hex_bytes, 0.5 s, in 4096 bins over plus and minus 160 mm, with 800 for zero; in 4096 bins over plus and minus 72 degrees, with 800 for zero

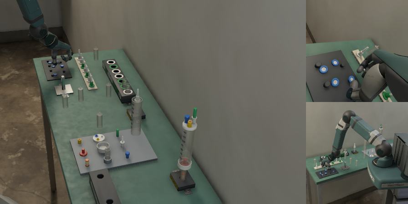R -362 954 1705, 0 100 0, 72 0 69, 14, tips 17 27 106, 17 67 108, 6 43 74. Base. Camera 980, 3 56 83, 100 -6 0

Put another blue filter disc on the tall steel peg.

8157F887F800800800DC2800800800800800800800800800800800800
